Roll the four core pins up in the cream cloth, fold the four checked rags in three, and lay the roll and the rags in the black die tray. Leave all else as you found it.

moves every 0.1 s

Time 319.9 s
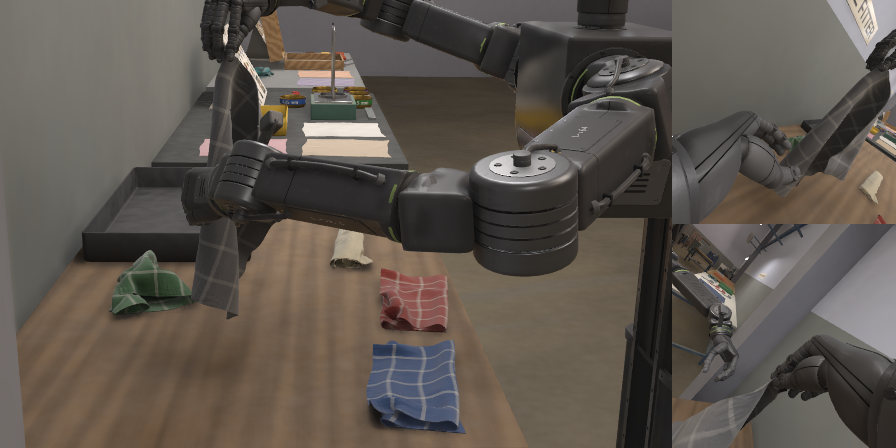C516 R462530573478587455463450422000t512538605i520543606m504540606r489538602l477540592e523520669 L466570535525542587596501472023t512479604i518443605m504443605r490442602l477441592e541551452

hold
hold
L501499500
hold
hold
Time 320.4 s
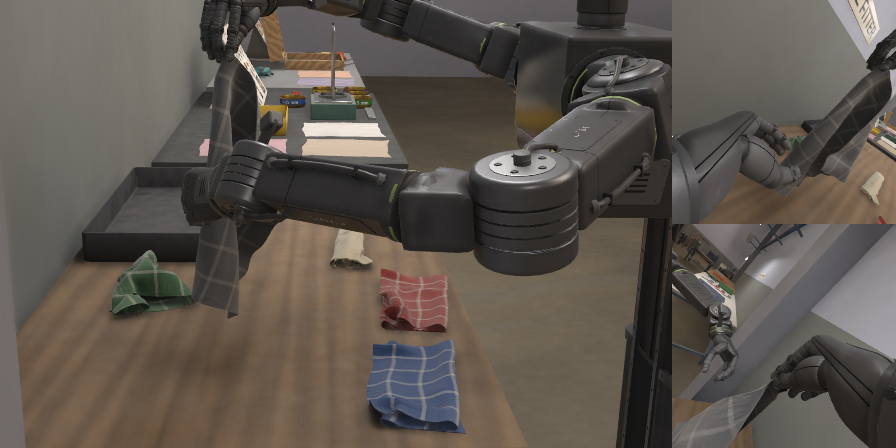C516 R462530573478587455462450422000t512538605i520543606m504540606r489538602l477540592e523520669 L466570535524542587596500473023t512479604i518443605m504443605r490442602l477441592e541551452

hold
hold
hold
hold
hold
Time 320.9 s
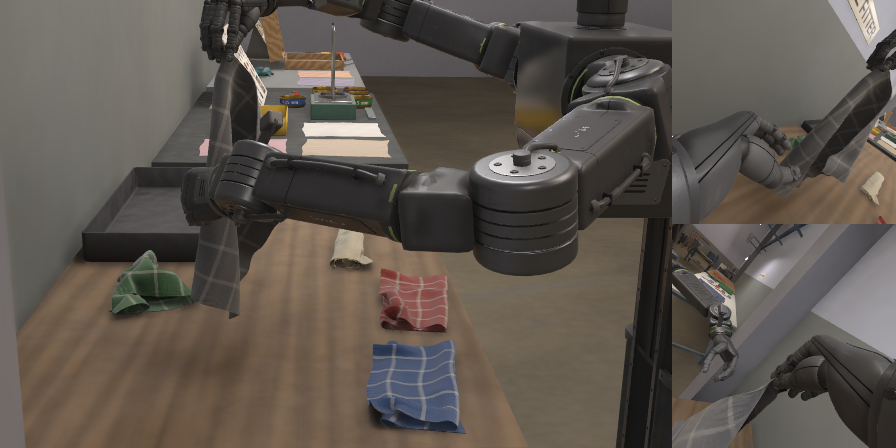C516 R462530573478587455462450422000t512538605i520543606m504540606r489538602l477540592e523520669 L466570535524542587596500473023t512479604i518443605m504443605r490442602l477441592e541551452

hold
hold
hold
hold
hold
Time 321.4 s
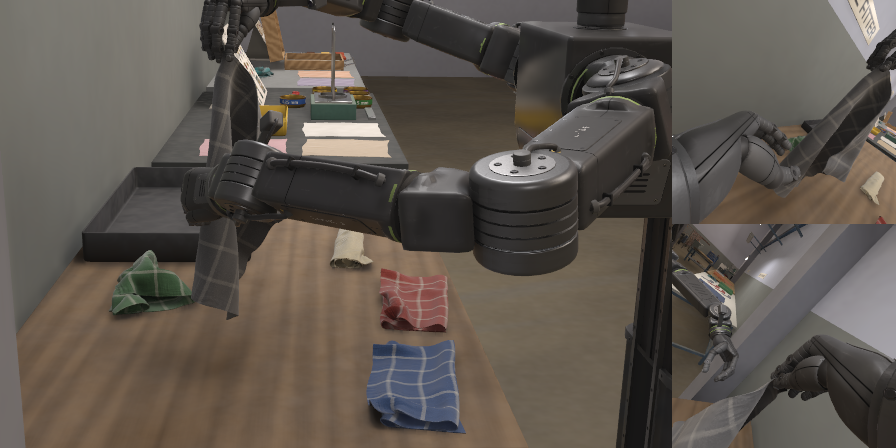C516 R462530573478587455462450422000t512538605i520543606m504540606r489538602l477540592e523520669 L466570535524542587596500473023t512479604i518443605m504443605r490442602l477441592e541551452

hold
hold
hold
hold
hold
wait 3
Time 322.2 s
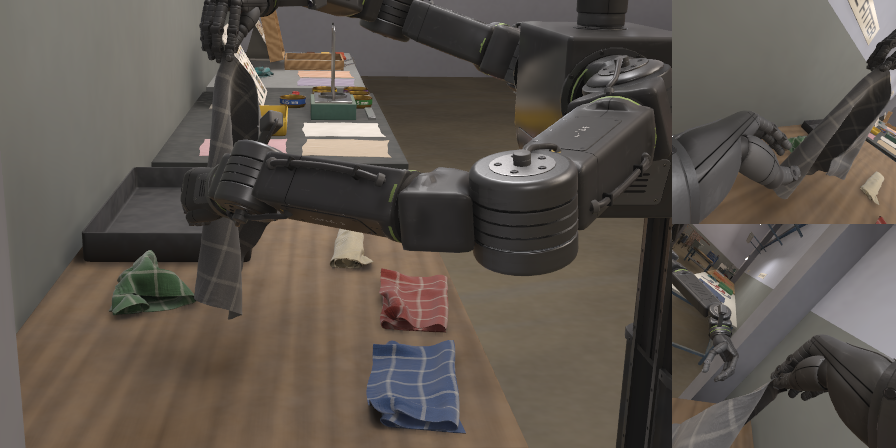C516 R462530573478587455462450422000t512538605i520543606m504540606r489538602l477540592e523520669 L466570535524542587596500473023t512479604i518443605m504443605r490442602l477441592e541551452

L504500505500499499500
L506500510500498499500
L509501515500497499500
L511502519501496498500
L512503522501495498500e496490501
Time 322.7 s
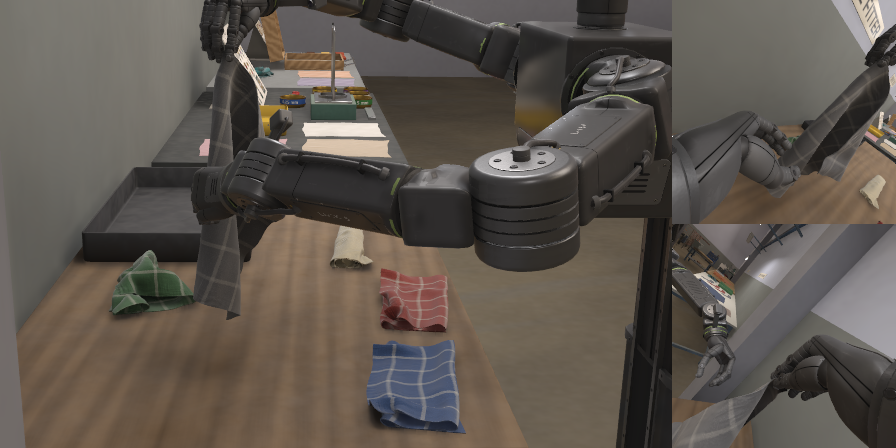C516 R462530573478587455462450422000t512538605i520543606m504540606r489538602l477540592e523520669 L468571540522541588597499477023t512478604i518443605m504443605r490442602l477441592e541550451

L511504524501494497500t500501500m500499500r500499500l500499499
L511505525501494497500
L510506526501494497500
L510507526501495498500
L509507527500496499500m500501500r500501500l500501500
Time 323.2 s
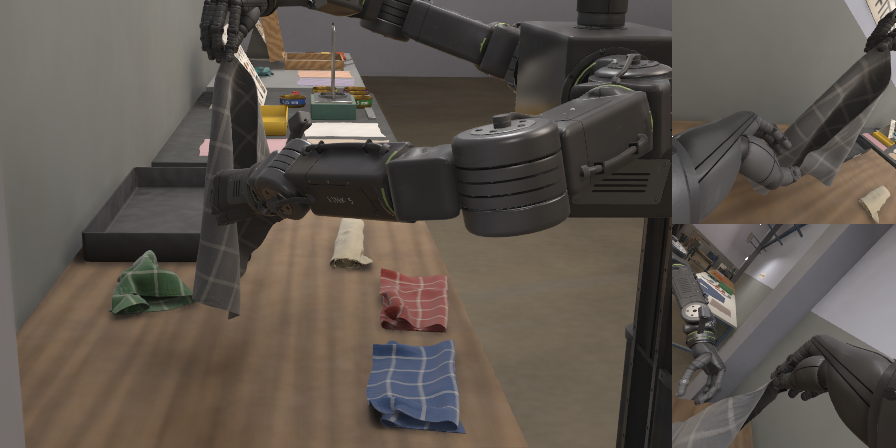C516 R462530573478587455462450422000t512538605i520543606m504540606r489538602l477540592e523520669 L472573551516539591599495485024t512479604i518443605m504442605r490441602l477440591e538544453

L508507526500498499500
L507508525t500499500m499500500
L506509523m499500500
L505509521
L504508519
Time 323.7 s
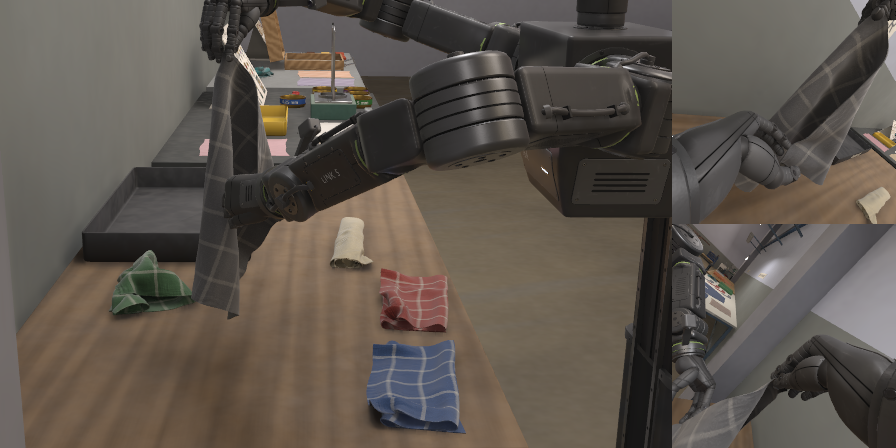C516 R462530573478587455462450422000t512538605i520543606m504540606r489538602l477540592e523520669 L474577561515539591599494486023t512479604i518443605m503442605r490442602l477441591e529531460

L503507516m501500500
hold
L502502505
hold
Lt500498500i500503500m500503500r500502500l500503500
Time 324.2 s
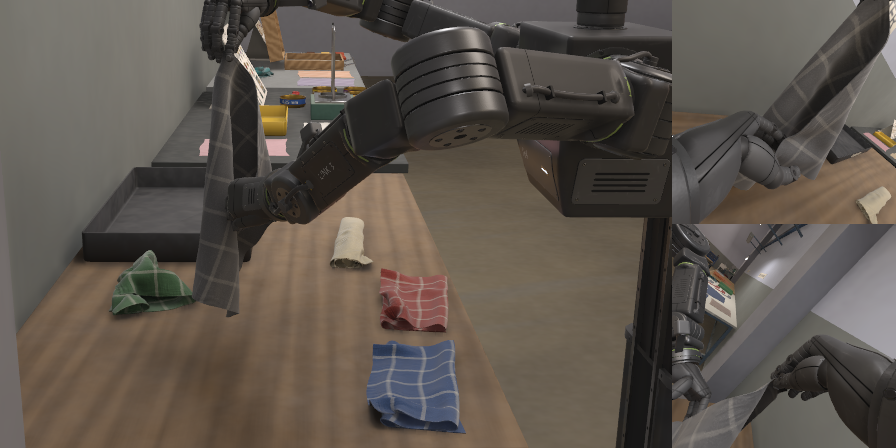C516 R462530573478587455463450422000t512538605i520543606m504540606r489538602l477540592e523520669 L474579564515539591599494486023t512478604i518443605m504442605r490442602l477441591e525526465

Lt500497500i500501500m500501500r500506500l500506500
Lt501491498i500505499m500502499
Lt500499500i500501500m500501500r500503500l500502500
Lt501493498i500504499m500503499r500499500l500499500
Lt499502501i500500501m500501501
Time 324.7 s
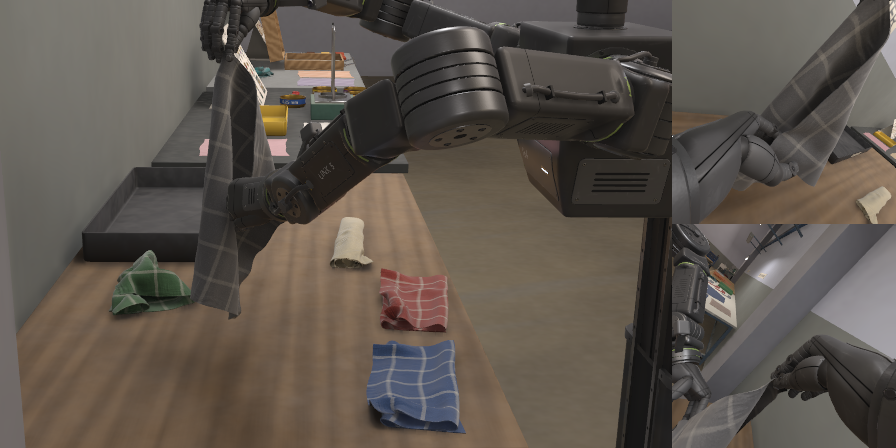C516 R462530573478587455462450422000t512538605i520543606m504540606r489538602l477540592e523520669 L474579564515539591599494486015t513473604i518446605m504445605r490447602l476445591e525526465

Lt500499500i500501500m499500500r500502500l500503500
Lt500494498i500504499m500501499
Lt500498501i500504500m500504500r500503500
Lt500497500i500502500m500501500
Lt501492498i500504499m500502500
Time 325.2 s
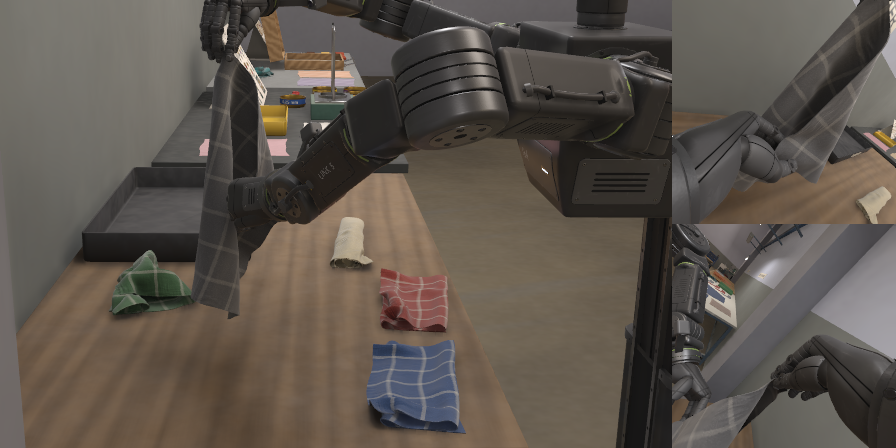C516 R462530573478587455462450422000t512538605i520543606m504540606r489538602l477540592e523520669 L474579564515539591599494486008t513469604i518450605m503448605r490450602l476448591e525526465

Lt500501500i500500501m500502500
Lt500498500i500502500m500501500r500504500l500504500
Lt499504502i500499501r500502500l500502500
Lt499499501i500505500m500504500r500505500l501505500
Lr500505500l501505500
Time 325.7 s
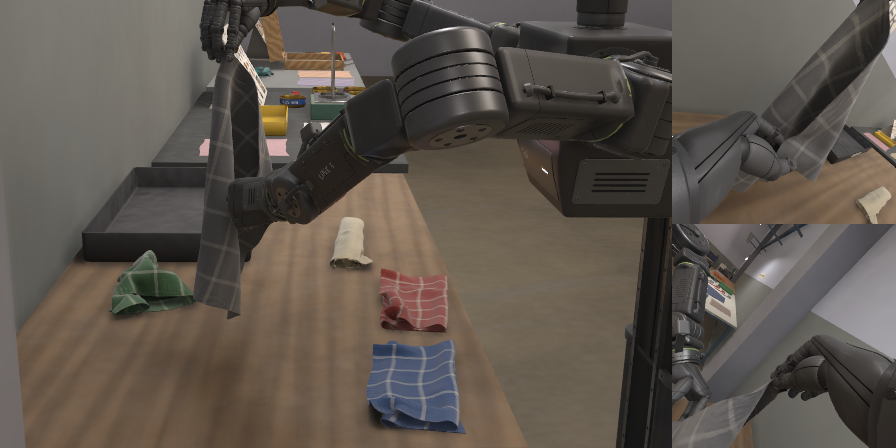C516 R462530573478587455462450422000t512538605i520543606m504540606r489538602l477540592e523520669 L474579564515539591599494486003t513468604i518453606m503451605r490453602l477452591e525526465

Lt500496501i500506500r500505500
Lt500496500i500506499m500504500r500505500l500505500
Lt500495500i500506498m500504500r500505500l500504500
Lt500493499i500506498m500504500r500505500l500504500
Lm500505500
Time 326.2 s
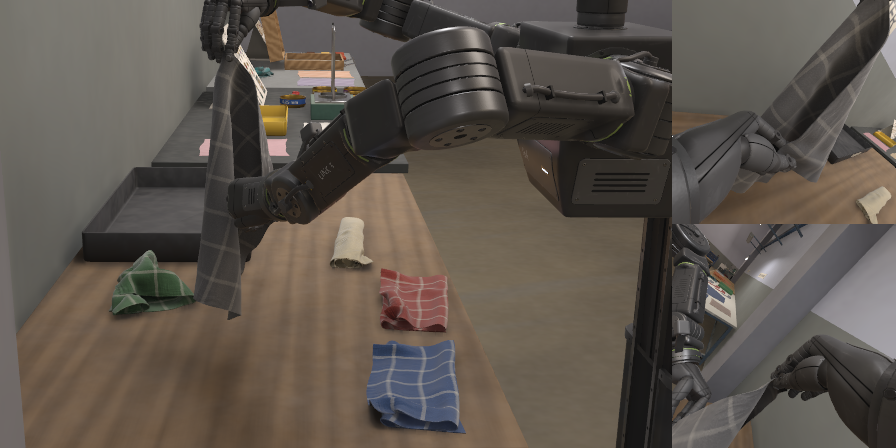C516 R462530573478587455462450422000t512538605i520543606m504540606r489538602l477540592e523520669 L474579564515539591599494486000t512466606i519457606m503456605r489461602l477459592e525526465

Lt501496499m500505500
Lm500506500
Lt501487496i498505498m500502498
Lt502478493i498508497m500504497
Lt503471489i498512495m501505496
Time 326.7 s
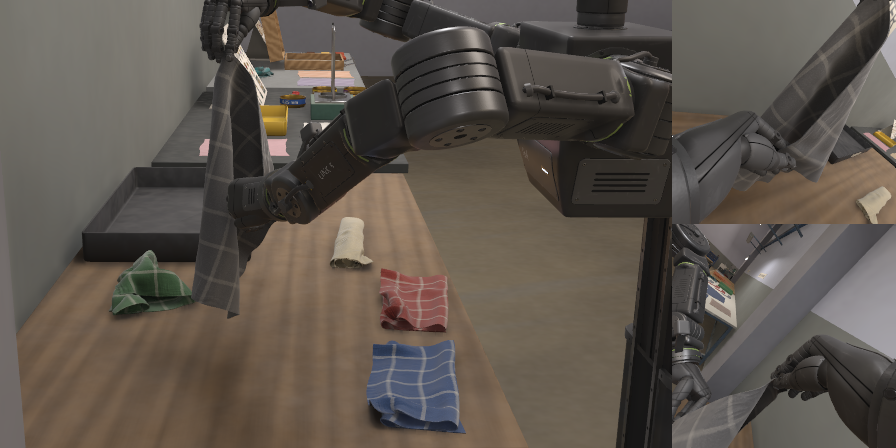C516 R462530573478587455462450422000t512538605i520543606m504540606r489538602l477540592e523520669 L474579564515539591599494486000t512465606i518457606m503456606r489462602l477460592e525526465

Lt504472488m501507496
Li497514494m501508496
Li494512495
hold
Li499514494
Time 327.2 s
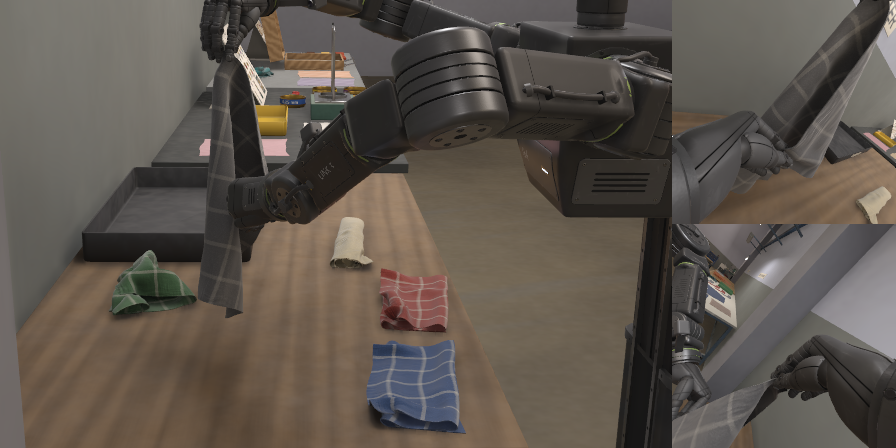C516 R462530573478587455462450422000t512538605i520543606m504540606r489538602l477540592e523520669 L474579564515539591599494486000t509462605i515457606m502457606r489462602l477460592e525526465

hold
hold
hold
Li493511495
hold
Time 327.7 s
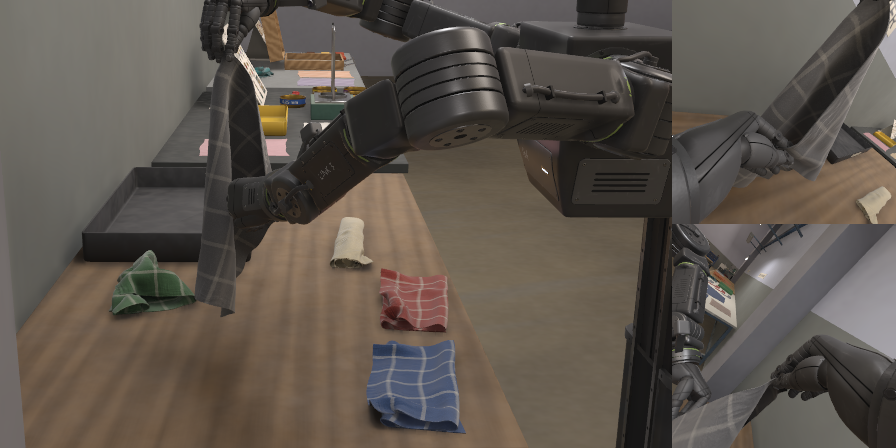C516 R462530573478587455462450422000t512538605i520543606m504540606r489538602l477540592e523520669 L474579564515539591599494486000t512461605i522458606m502456606r489462602l477460592e525526465

hold
Li498514494
hold
Lt506477490
hold
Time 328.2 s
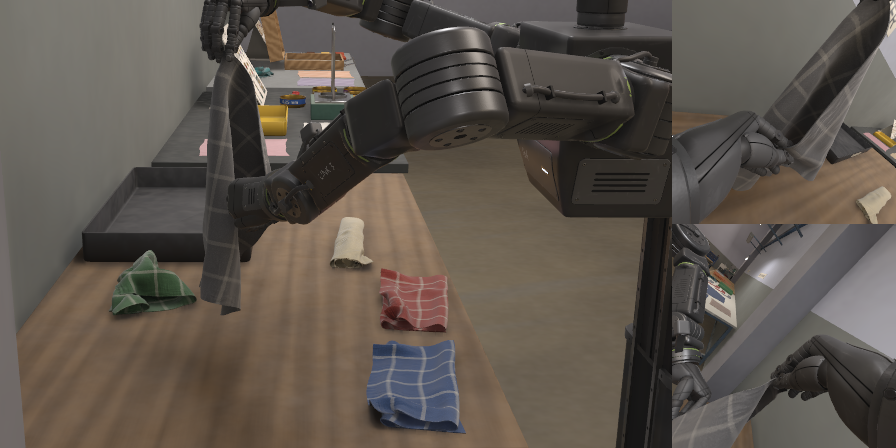C516 R462530573478587455462450422000t512538605i520543606m504540606r489538602l477540592e523520669 L474579564515539591599494486000t512460604i523458606m502455607r489462602l477460592e525526465

hold
hold
hold
hold
hold
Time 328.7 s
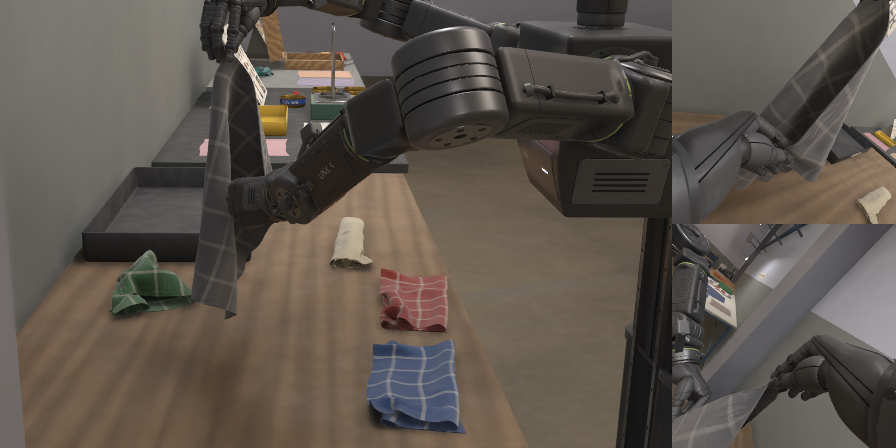C516 R462530573478587455462450422000t512538605i520543606m504540606r489538602l477540592e523520669 L474579564515539591599494486000t512460604i523458606m502455607r489462602l477460592e525526465

hold
hold
hold
hold
hold
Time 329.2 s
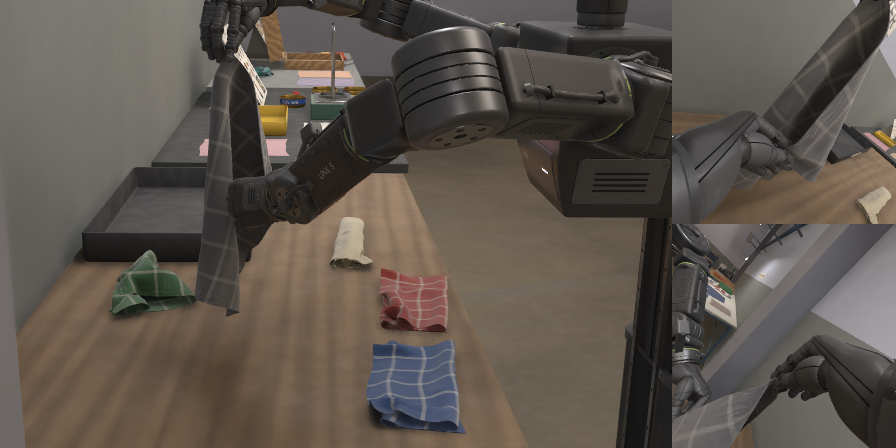C516 R462530573478587455462450422000t512538605i520543606m504540606r489538602l477540592e523520669 L474579564515539591599494486000t512460604i523458606m502455607r489462602l477460592e525526465

hold
hold
hold
hold
hold
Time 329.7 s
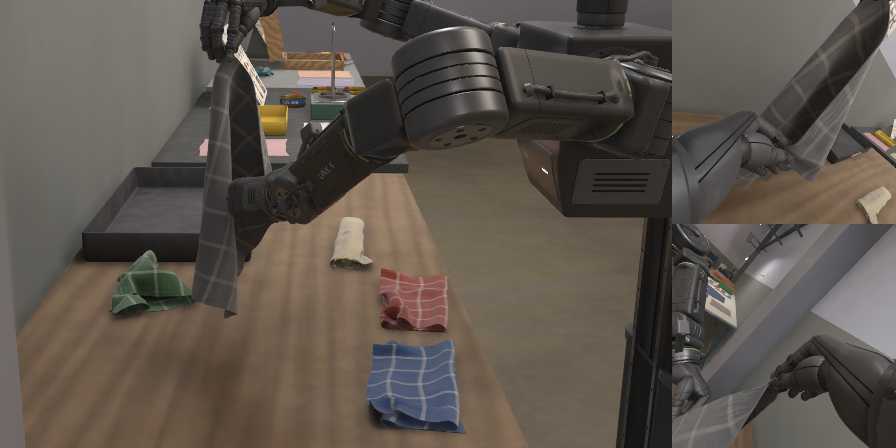C516 R462530573478587455462450422000t512538605i520543606m504540606r489538602l477540592e523520669 L474579564515539591599494486000t512460604i523458606m502455607r489462602l477460592e525526465

hold
hold
hold
hold
hold
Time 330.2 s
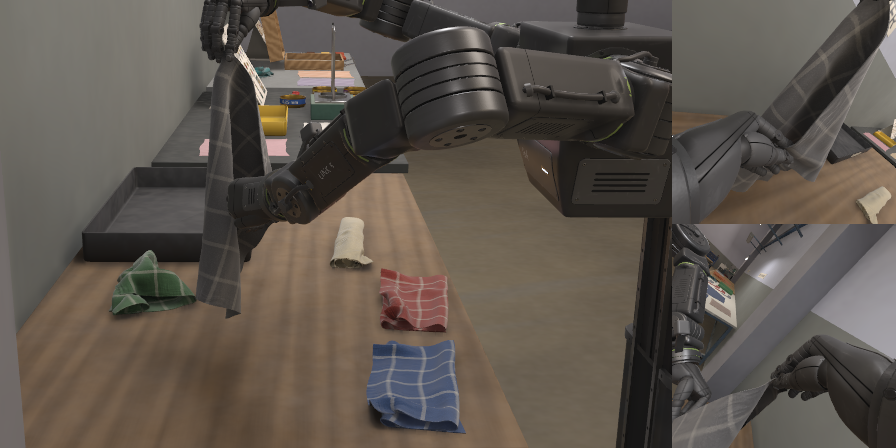C516 R462530573478587455462450422000t512538605i520543606m504540606r489538602l477540592e523520669 L474579564515539591599494486000t512460604i523458606m502455607r489462602l477460592e525526465

hold
hold
hold
hold
hold
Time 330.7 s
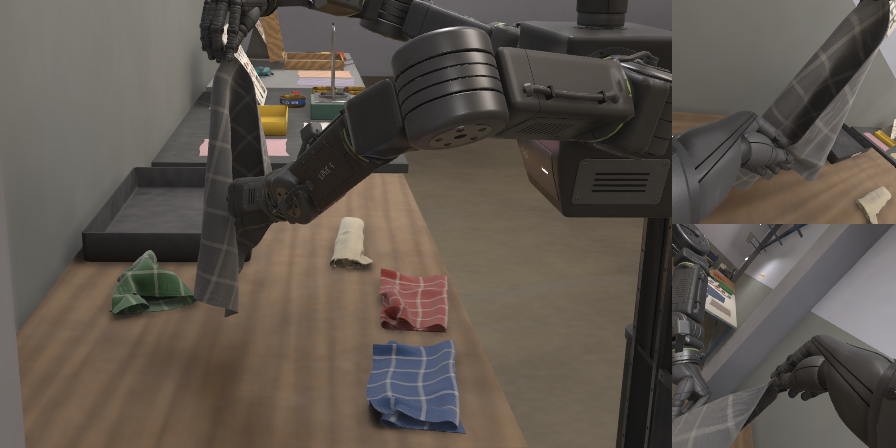C516 R462530573478587455462450422000t512538605i520543606m504540606r489538602l477540592e523520669 L474579564515539591599494486000t512460604i523458606m502455607r489462602l477460592e525526465

hold
hold
hold
hold
hold
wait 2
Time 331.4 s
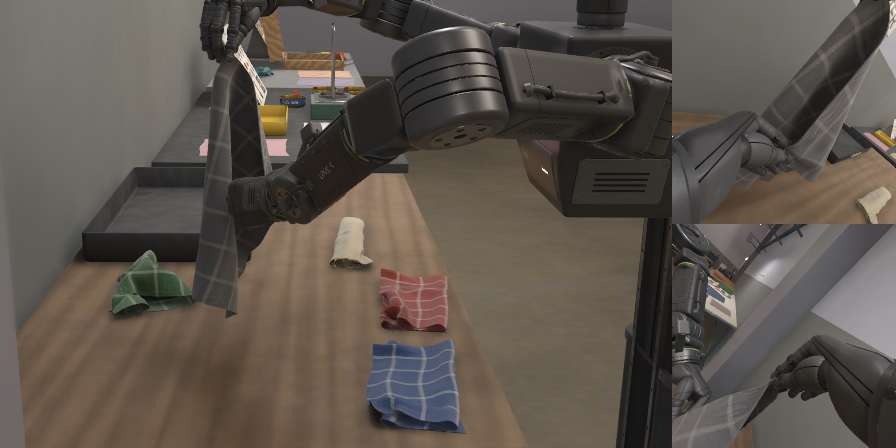C516 R462530573478587455462450422000t512538605i520543606m504540606r489538602l477540592e523520669 L474579564515539591599494486000t512460604i523458606m502455607r489462602l477460592e525526465

hold
hold
hold
hold
hold
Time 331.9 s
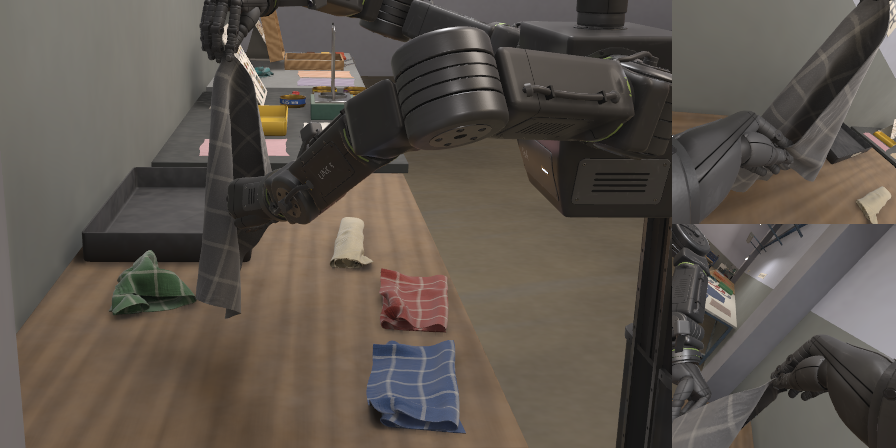C516 R462530573478587455462450422000t512538605i520543606m504540606r489538602l477540592e523520669 L474579564515539591599494486000t512460604i523458606m502455607r489462602l477460592e525526465

R503500501501503500500 L502499501500504501500
R504501503501506499500 L501499499499506502500
R506502504502509499500 L500498497498509502500e515568482
R507503505501510499500 L498499490497508503500e520575484
R507503506501511500500 L497499485497509503500e519566490
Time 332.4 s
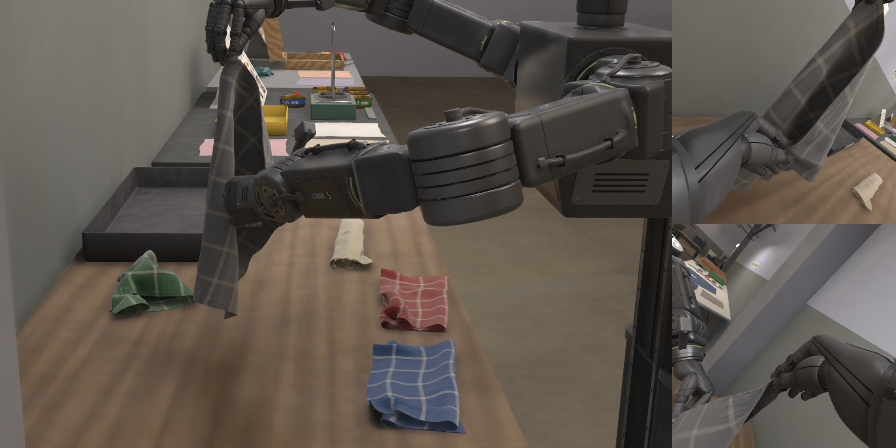C516 R463531575476587458455452425000t513538605i520543606m504540606r489538602l477540592e526516671 L474579564523542588597496477000t512460604i523458606m502455607r489462602l477460592e529544460

R507503506501511499500 L497499483497510504500e513546497
R508504507502512499500 L498498486497512504500e507528501
R508505507502513499500 L499498488497513504500e502519504
R509505507502514499500 L500498489496514504500
R510506507502515499500 L501498488496514504500
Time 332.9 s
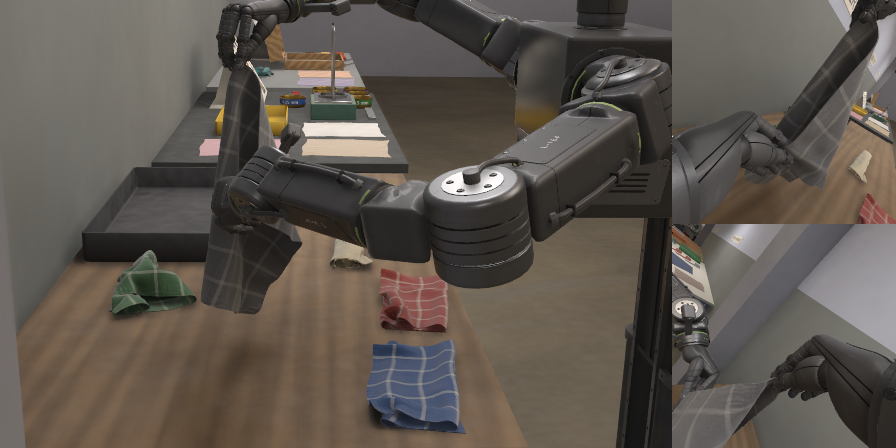C516 R465534578469589466441454434000t513538605i521544606m504540606r489538602l477540592e531511673 L473579557536548580591499459000t512459604i523458606m502455607r489462602l477460592e533557460

R511506506502514498500 L503496486493509506500
R511507506502514498500 L504494485491503508500
R511507506502513498500e504495502 L507492483488498510500
R512509507502513498500e503496501 L509491482487496511500
R513510507501513498500e502496500 L511489481486495512500
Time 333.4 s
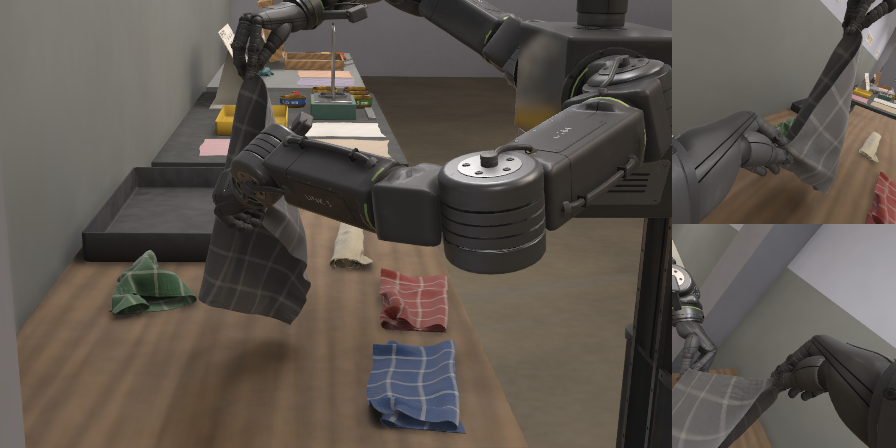C516 R470537581466591475428457446000t513538605i521544606m504540606r489538602l477540592e533508674 L475577549531564571590504457000t512459604i523458606m502455607r489462602l477460592e535552456

R514510507501513498500 L512487481486495512500
R514510506502513497500 L513486482486495511500
R513510506502513497500 L513485483486495511500
R513510505502513497500 L513485485486496511500
R512509505502513498500 L513484487486495511500
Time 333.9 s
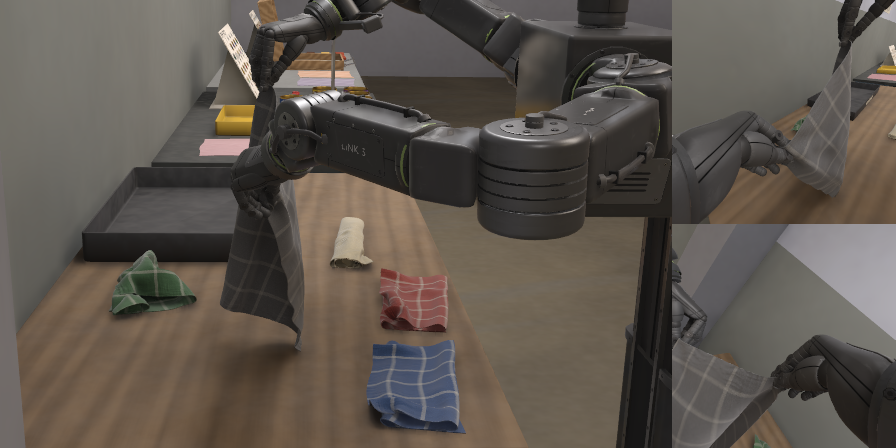C516 R475542584465592483417461460000t513538605i521544606m504540606r489538602l477540592e533507673 L479572541514581557592511462000t512459604i523457606m502456607r489462602l477460592e542543450

R512508505502511498500 L512484489486494510500
R512507505502510498500 L512484492486492509500
R512506505501509497500 L511484493486491508500
R511506504501508497500 L510483494487489507500
R511506504501507497500 L509483494487489507500
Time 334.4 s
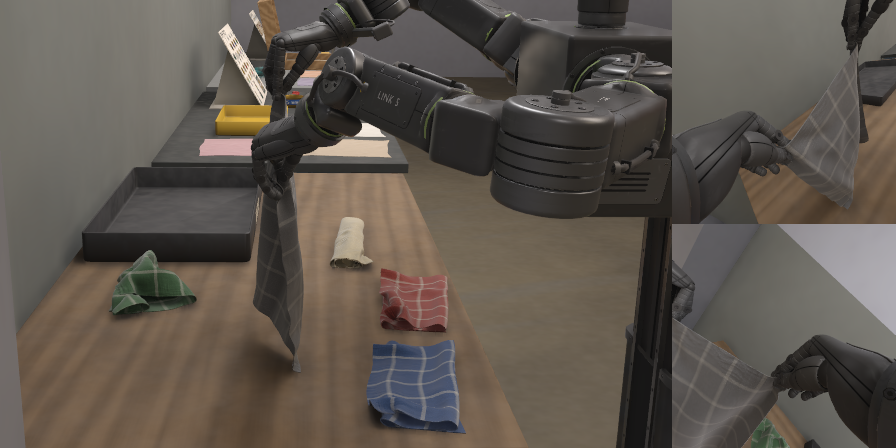C516 R479545586467594490411465471000t513539605i521544606m504540606r489538602l477540592e532506672 L483566537497591541594516471000t512459604i523457606m502456606r489462602l477460592e545538448

R510506504501507497500 L509483495488489506500
R510505504501507497500 L509482496488490506500
R509505503501507497500 L509482497488490506500e492484505
R509504503501507498500e500491493 L508482497489490506500e491481507
R509504502501506498500e501488493 L508483498489490506500e491479508
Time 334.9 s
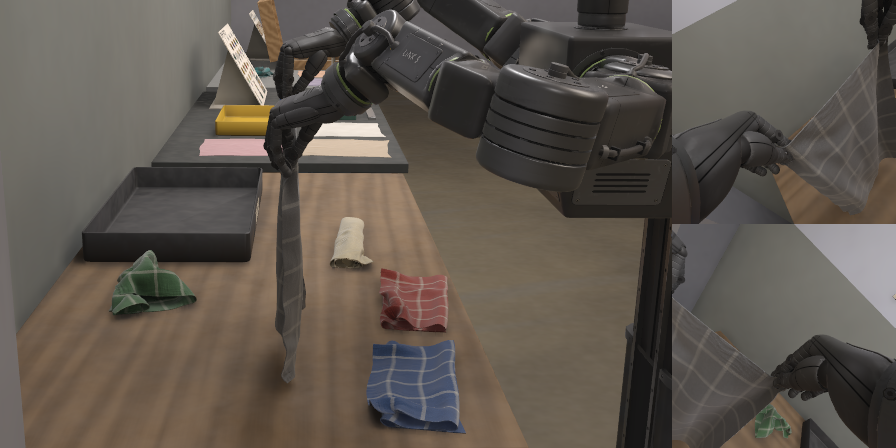C516 R483548587469595494407469480000t513539605i521544606m504540606r489538602l477540592e532504670 L485559535483596523596521483000t512459604i523457606m502456606r489462602l477460592e543532449

R508503502500506498500e502486493 L508483498490491505500e490478509
R508503502500506498500e502487493 L507483499490492505500e489480510
R507503502500505498500e502488493 L506484500491493504500e489482511
R507503502501505498500e502488492 L506486501491493504500e489482512
R506502501501504498500e503488492 L506487502492494504500e493475512
